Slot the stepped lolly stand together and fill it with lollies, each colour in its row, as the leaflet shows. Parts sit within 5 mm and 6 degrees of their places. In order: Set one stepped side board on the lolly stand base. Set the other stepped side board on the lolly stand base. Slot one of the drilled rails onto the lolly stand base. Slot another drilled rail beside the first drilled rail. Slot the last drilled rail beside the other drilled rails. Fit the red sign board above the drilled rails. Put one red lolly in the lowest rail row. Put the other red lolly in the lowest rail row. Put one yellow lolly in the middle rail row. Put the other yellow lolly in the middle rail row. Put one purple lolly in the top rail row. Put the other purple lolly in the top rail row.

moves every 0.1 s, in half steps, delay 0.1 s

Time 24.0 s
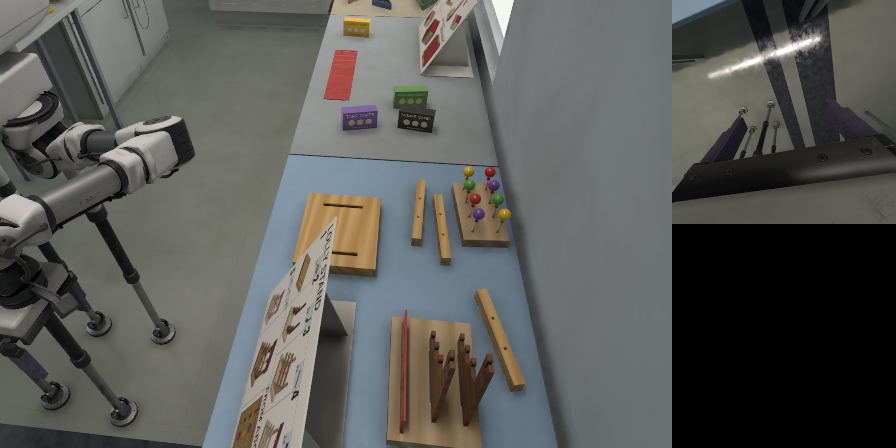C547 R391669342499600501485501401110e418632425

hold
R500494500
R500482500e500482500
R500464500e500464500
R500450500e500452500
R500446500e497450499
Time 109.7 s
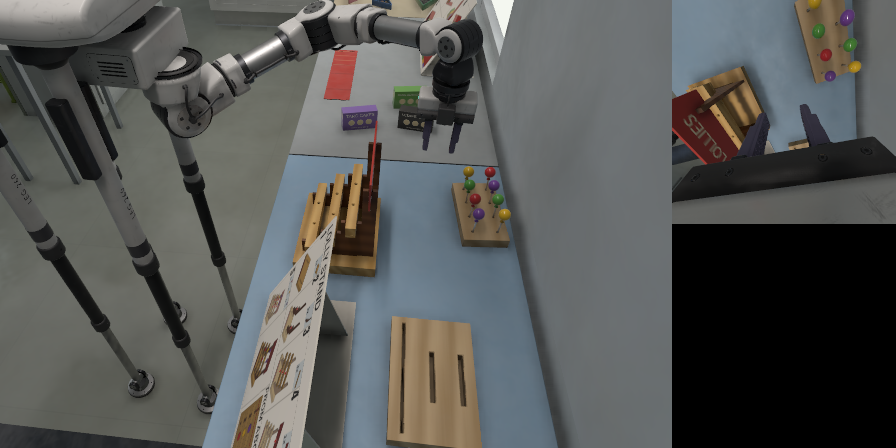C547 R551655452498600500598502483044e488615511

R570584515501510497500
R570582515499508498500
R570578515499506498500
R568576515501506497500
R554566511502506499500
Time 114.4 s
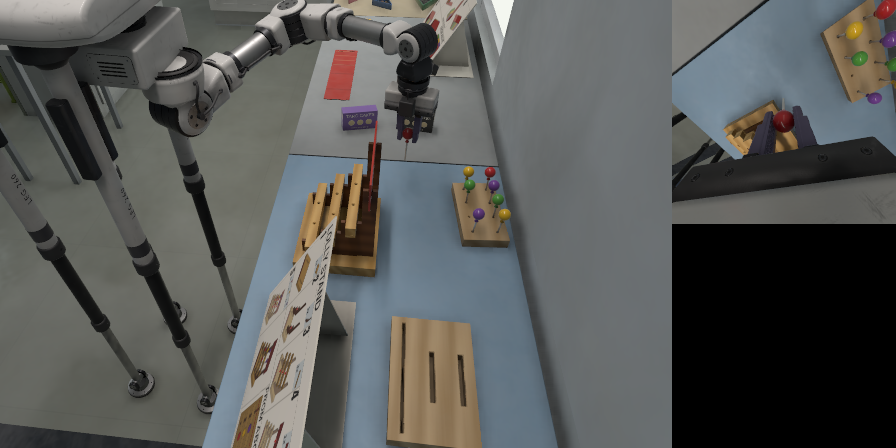C547 R536668480501600500593499463025e467621538

R391476521499510503500
R392482498501510502500
R394490472501512502500
R407500442501512502500
R421510421499510503500
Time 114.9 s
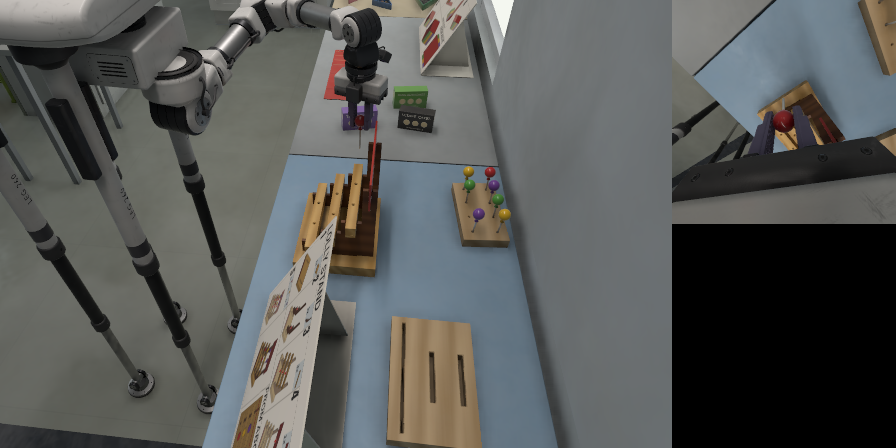C547 R508662482501600500589499455025e448619548

R435516406498510501500
R444522401498510501500
R453526396498510501500
R457530396498508501500
R462536399500508500500
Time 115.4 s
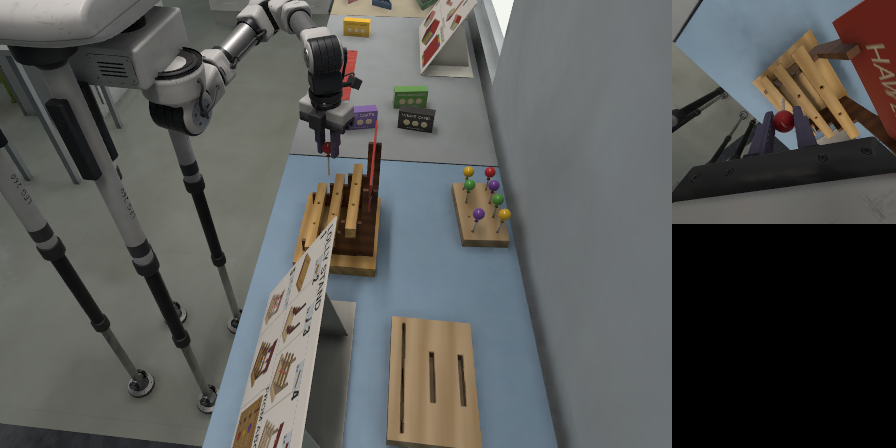C547 R491666458501600500585499447025e458615542

R467542408498506501500
R477546432498504501500
R487546460
R494532481498502501500
R498518494
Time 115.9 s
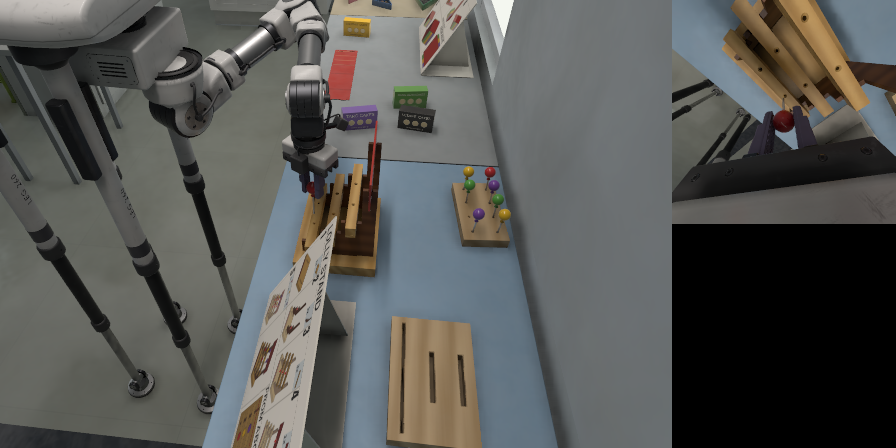C547 R484677439501600500582500443025e475614528

R500508500
R500504500
hold
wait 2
R503502501
R503506503499500498500
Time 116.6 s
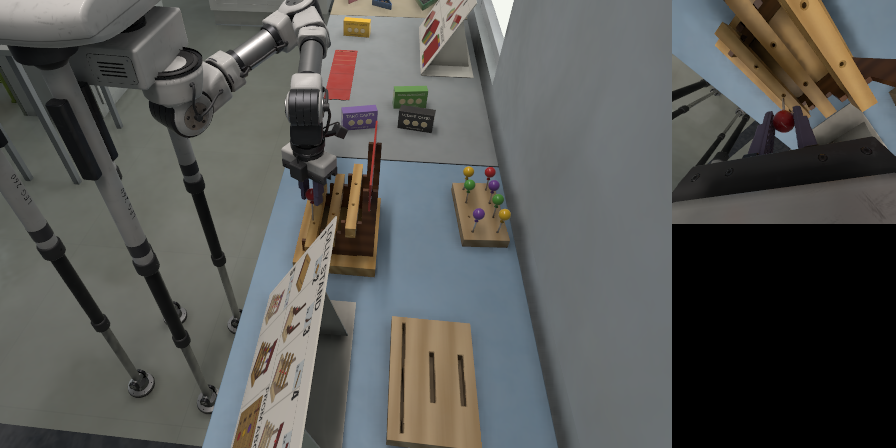C547 R483680438500600500582500443025e476615528

R503510503
R501512502
R500512500
R500512500
R500512500
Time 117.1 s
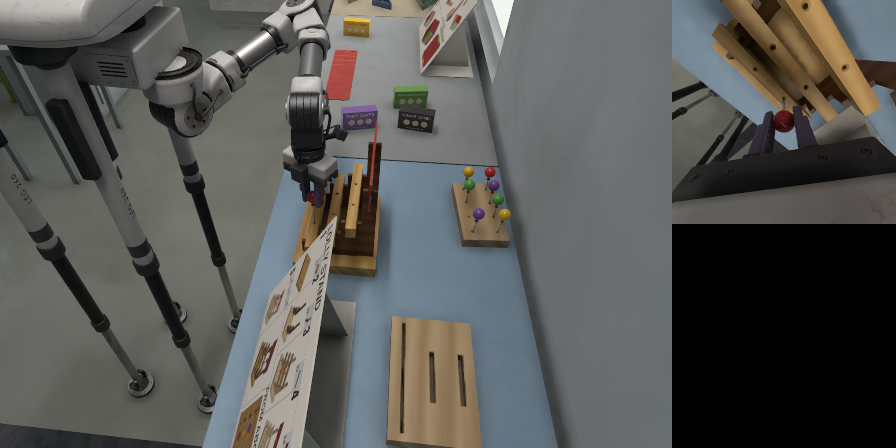C547 R484682438501600499582499443025e476616528

R500512500
R500512500
R500510500
R500510500
R500512500
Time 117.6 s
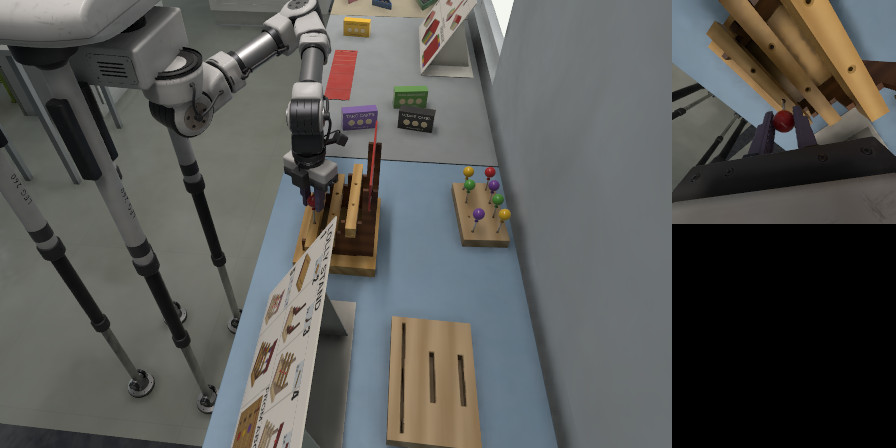C547 R484685438501600499582499443025e476618528

R500510500
hold
hold
R500502500500500500519
hold
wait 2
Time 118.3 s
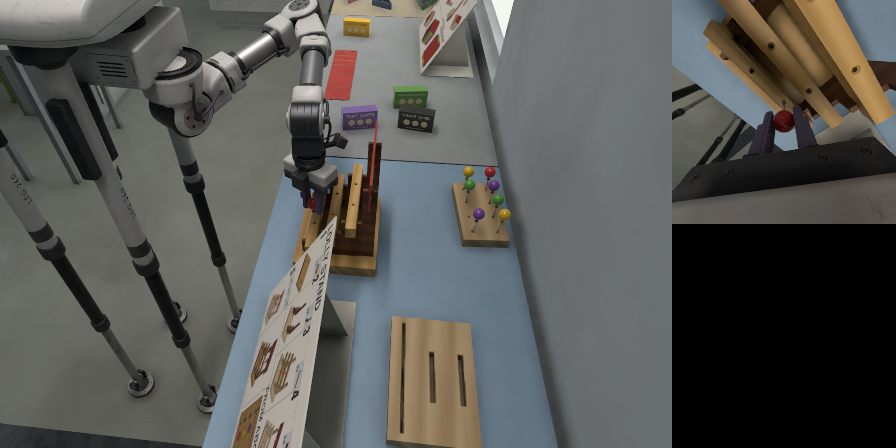C547 R484687438501600499582499443025e477618528

hold
hold
R500490500
R500472500
R502448506
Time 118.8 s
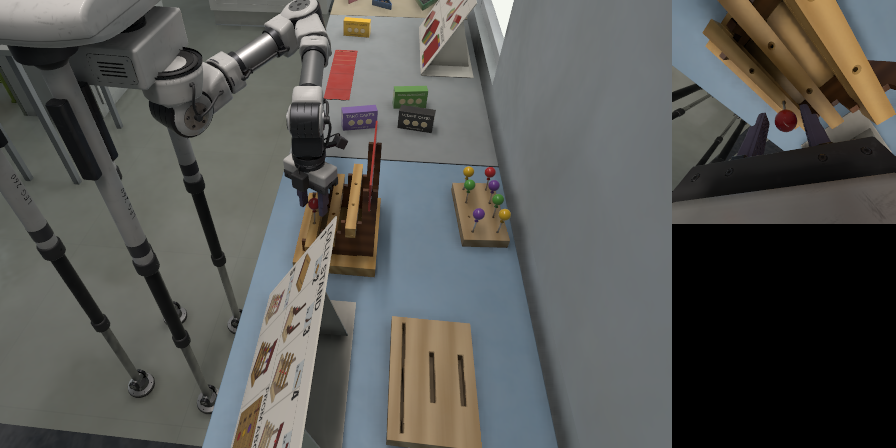C547 R484687438501600499582499443044e477618528

R506426517
R514420537502502499500
R525432563504502499500
R535450587506502498500
R543466599507504496500
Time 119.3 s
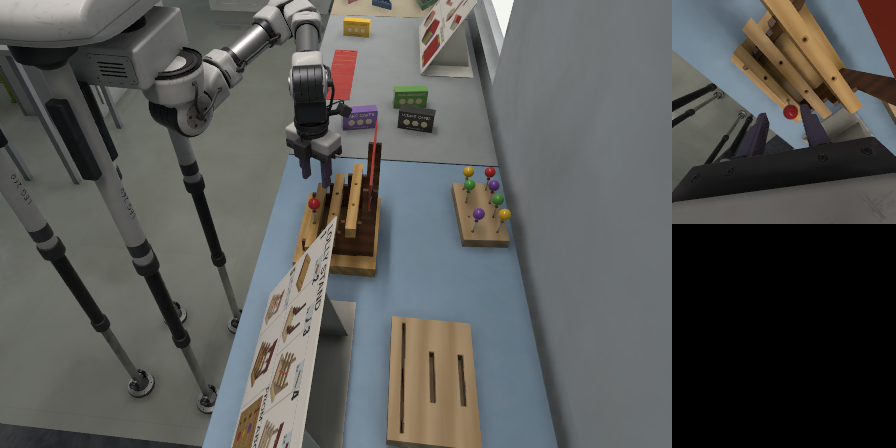C547 R487670446502600501581499442044e468613534

R546480601507504496500
R552488601507504496500
R556494599507504496500
R563500595509504495500
R571504588509506495500
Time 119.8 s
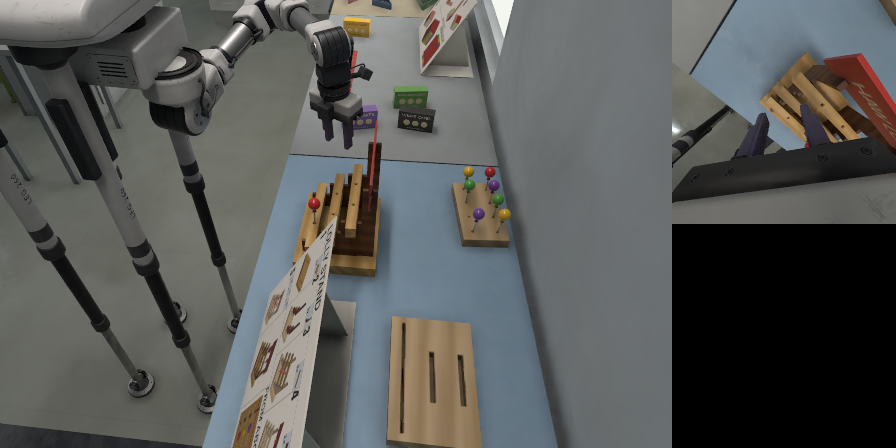C547 R499664472506600505579499439044e451617546

R581506579509506495500
R591508565508504493500
R602512546510504492500
R609516529510506492500
R614518513508506493500
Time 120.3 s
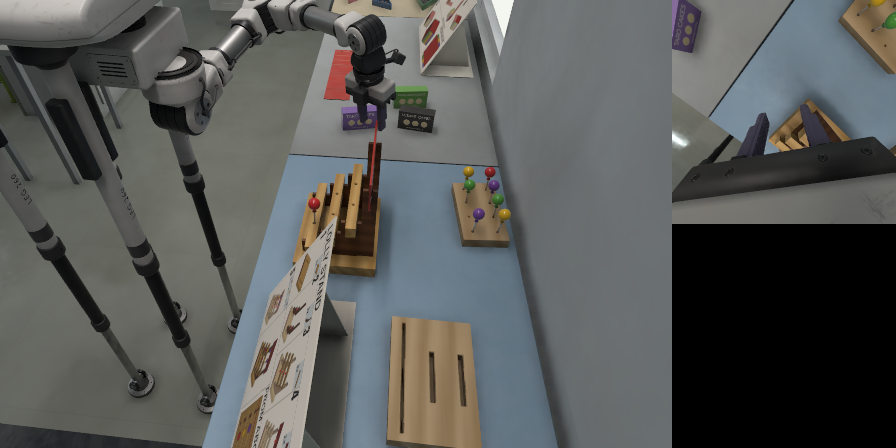C547 R521666491510599512576500435044e452620547

R614518502506504494500
R613520492506504492500
R612522488508506491500
R611522484508506493500
R612524482506504494500
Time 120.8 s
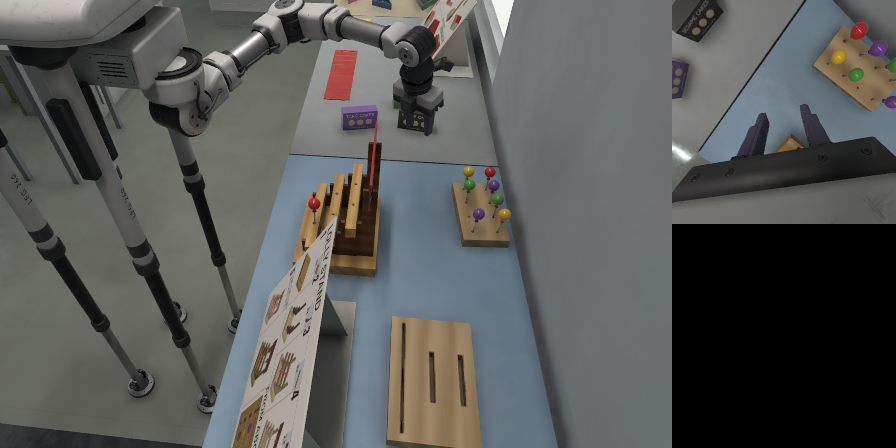C547 R550671492516597517573500432044e469621536

R611526480504504494500
R611528478504504492500
R609530479506504492500
R606536477506504494500
R600542477504504494500
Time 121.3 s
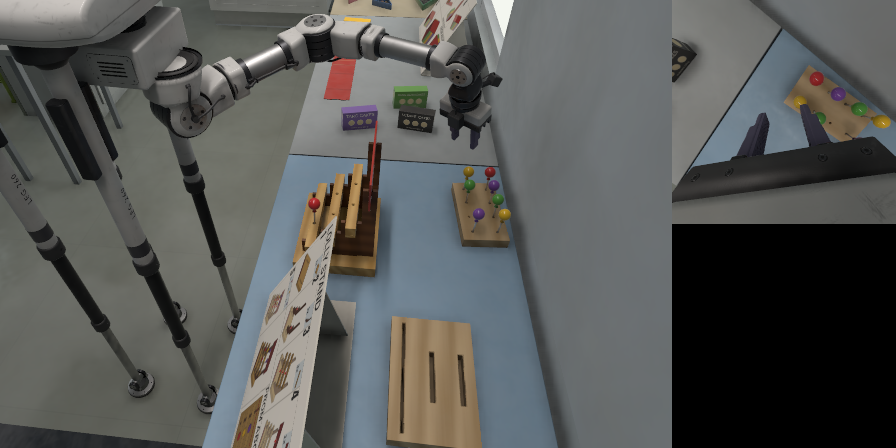C547 R578678488520596521571501429044e487625518

R582544481504504494500
R553544489
R529536492
R513524496
R505514496501500497500
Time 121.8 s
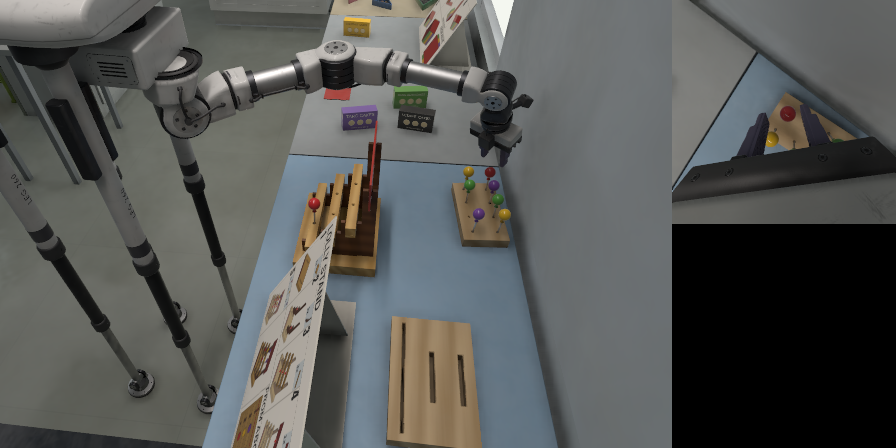C547 R596689485523595523569501428044e497632500

hold
R500502500
hold
hold
R499520498
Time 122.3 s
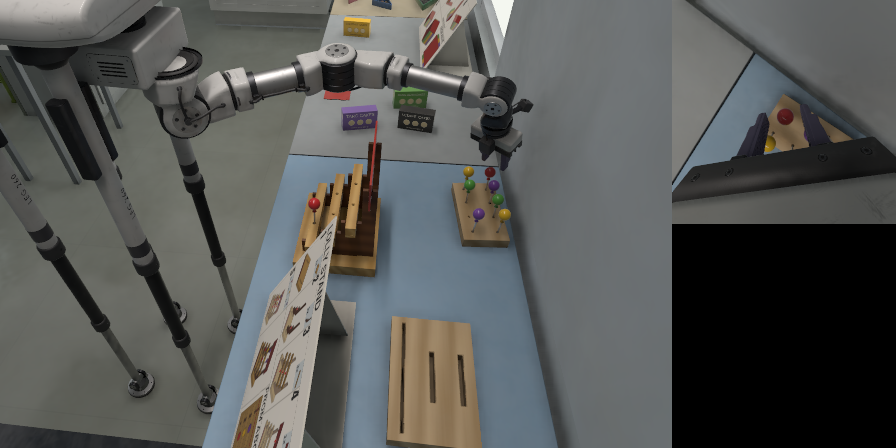C547 R596690484524594524569501428044e497633500

R499540498499502498500
R500550500
R501546502
R500528500
hold
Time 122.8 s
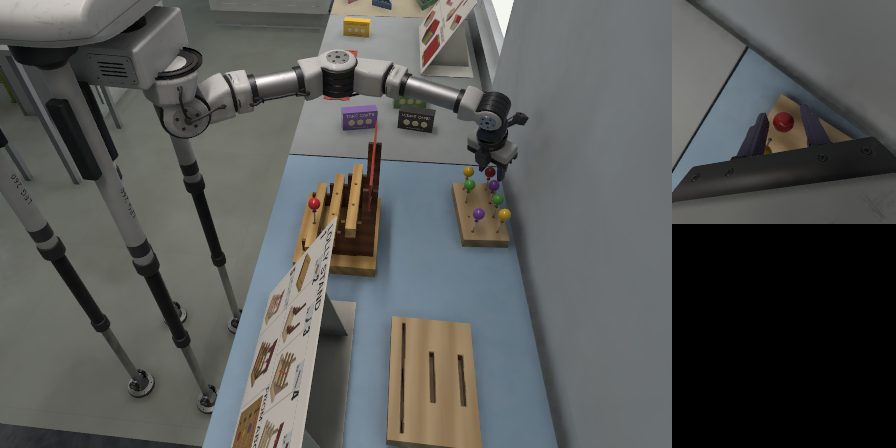C547 R596700484525594523569500427044e497637501

hold
R500500500500500500460
R500500500500500500460
R500500500500500500460
R500500500500500500465
hold
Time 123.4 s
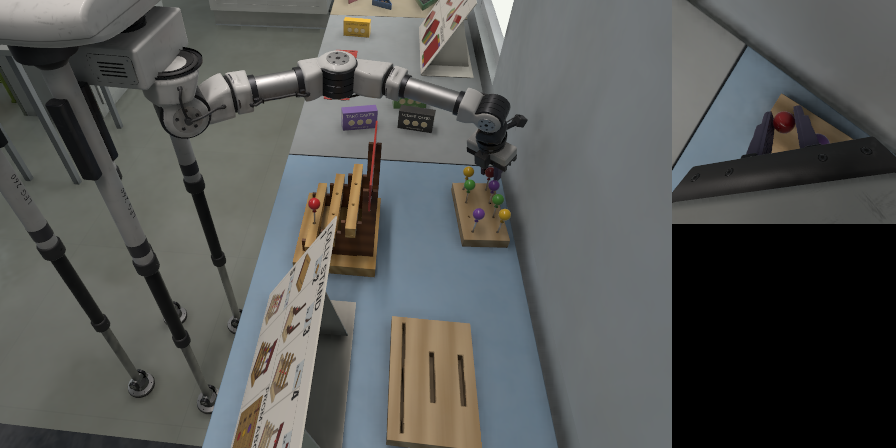C547 R596701484525594523569500427027e497638501

hold
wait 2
R500480500
R500458500
R497436499
R492424501500498500500
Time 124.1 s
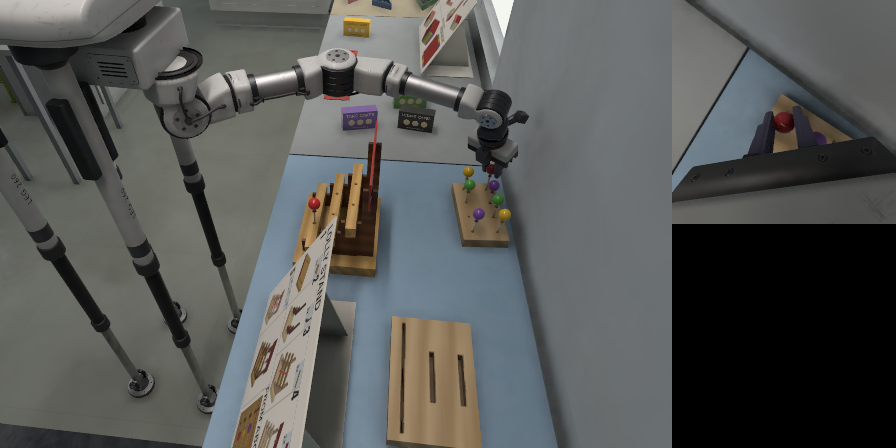C547 R596697484525594523569500427025e497636501

R475414502500496500500e487460523
R455408504500494500500
R432416510501492502500
R413432510499490503500
R400450510499490503500
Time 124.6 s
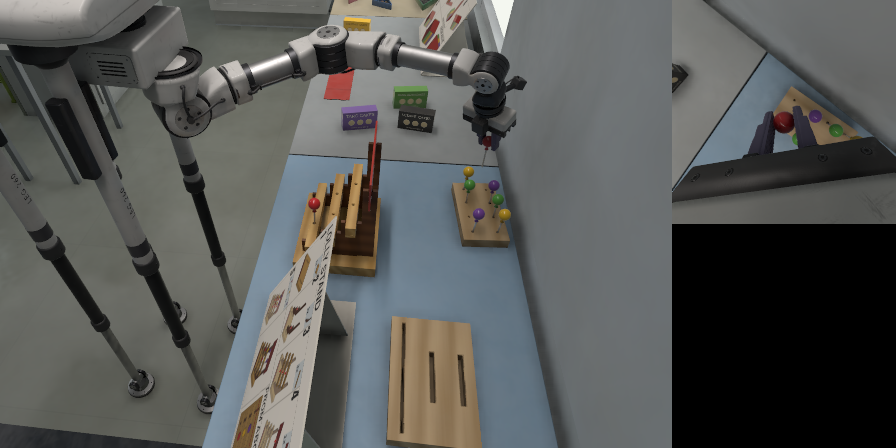C547 R587675485524594524572500430025e492625509

R394462510499488503500
R390472511501486502500
R387480510499486503500
R385486509499486503500e441488557
R384490507499484503500
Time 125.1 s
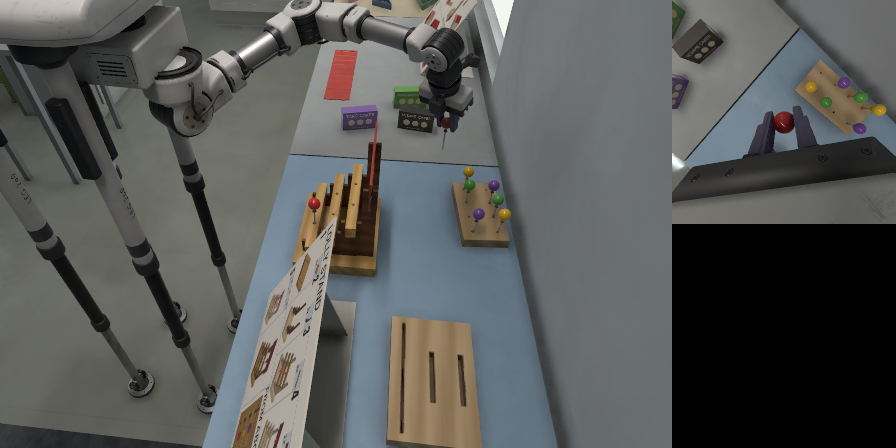C547 R560665487521594526578500438025e477616527

R386494504499484503500
R385496502499482503500
R385496496499480503500
R385500490499480503500
R387504478499478503500
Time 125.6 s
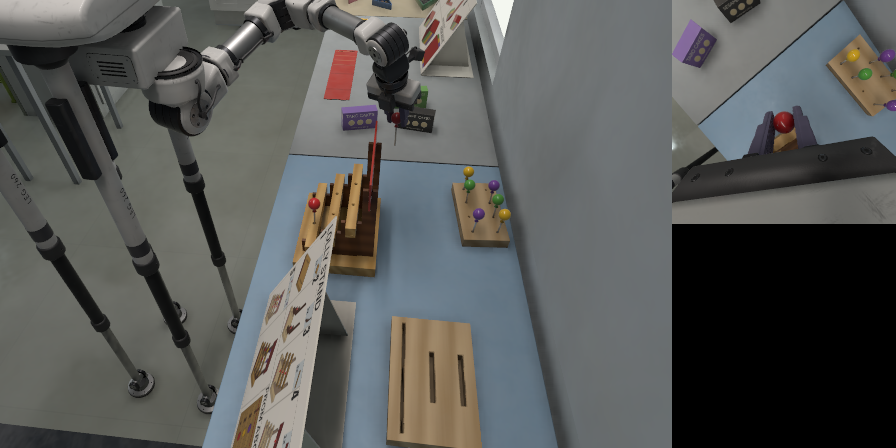C547 R530662488517594529587499450025e461613539

R390508467499476503500
R399514449499474503500
R407520436499472503500
R416526425499472503500
R424530418499474503500
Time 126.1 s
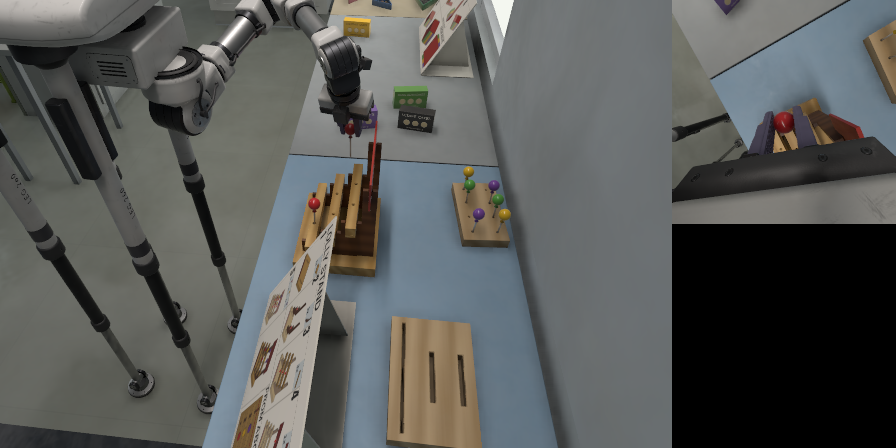C547 R503664477510594531595500470025e457609540

R432538417496476501500
R443544422496478501500
R460546442498484501500
R476544466498492501500
R489532487498496501500
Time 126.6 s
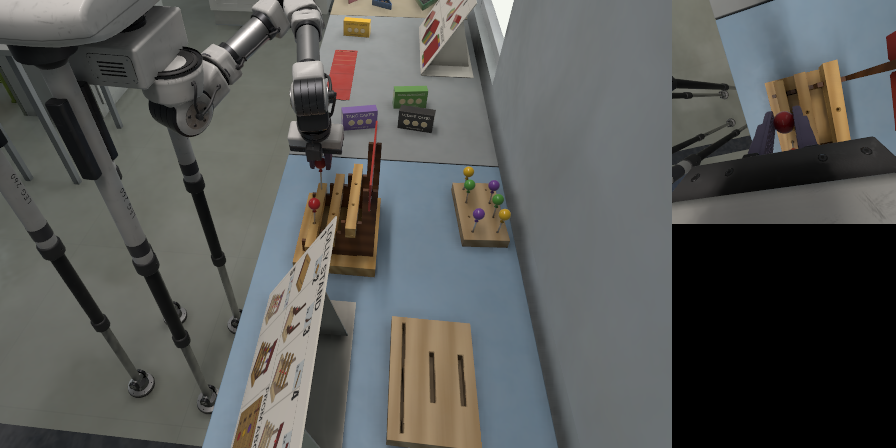C547 R487674458503595532599500490025e471605528

R498518494
R502508499
R500504500
hold
hold
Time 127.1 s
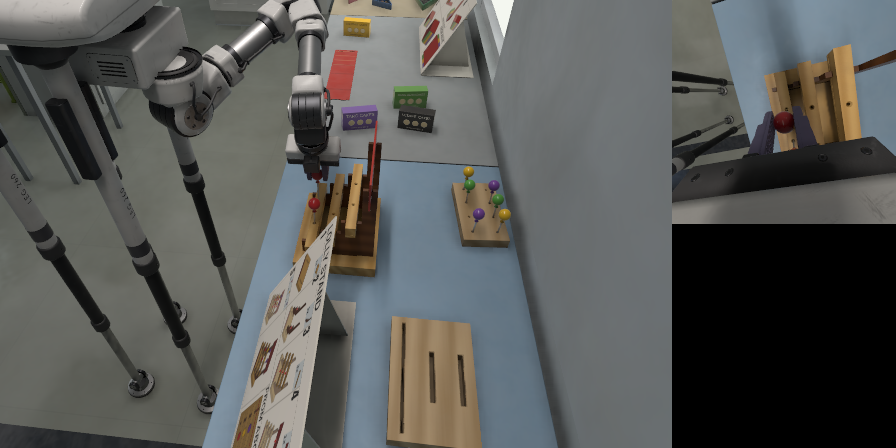C547 R486679456502595531600500492025e474607526

hold
R500502500
R499506503
R499510503
R501512502
R500512500
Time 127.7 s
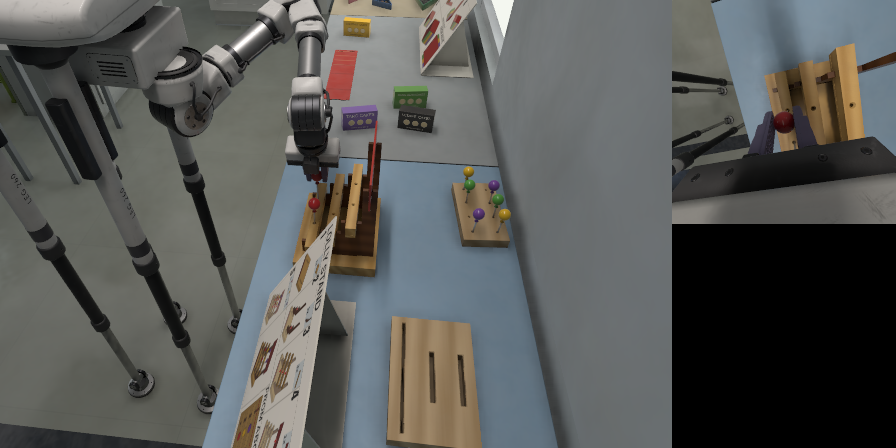C547 R485681457502595531600500492025e474608526

R500510500
R500510500
R500510500
R500512500
R500512500
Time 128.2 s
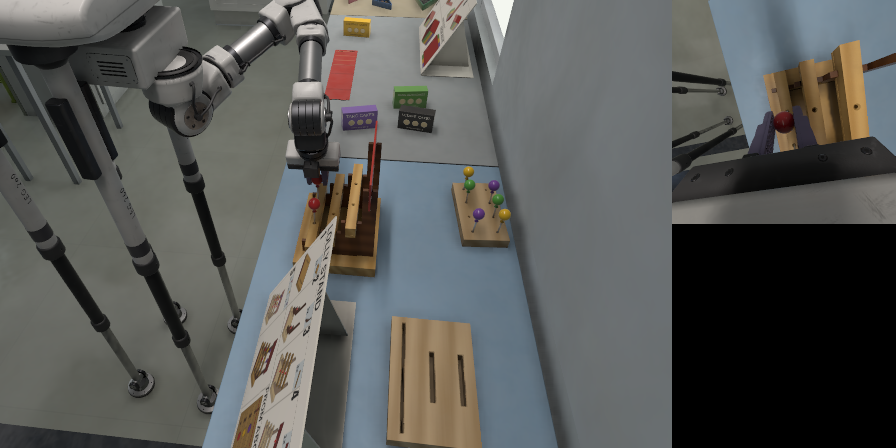C547 R485683457503595532600500492025e475609526

R500510500
R500510500
R500510500e504512501
R500510500
R500508500
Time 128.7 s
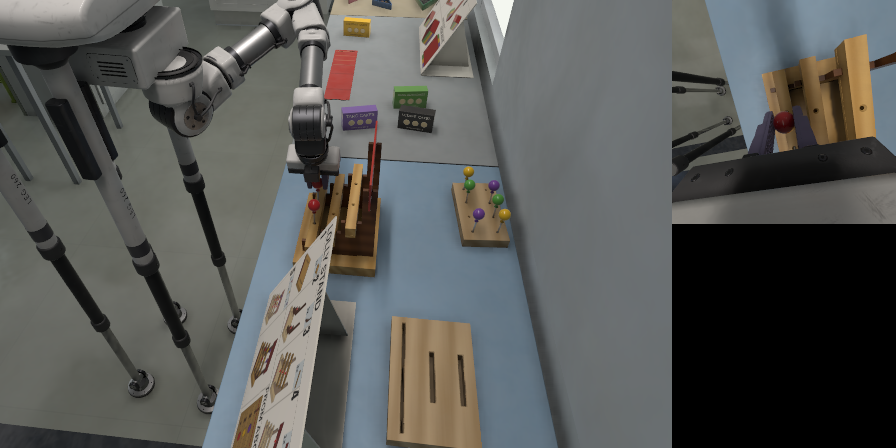C547 R485686457502595531600500492025e476611526

hold
hold
R500500500
hold
hold
hold
R500500500500500500519
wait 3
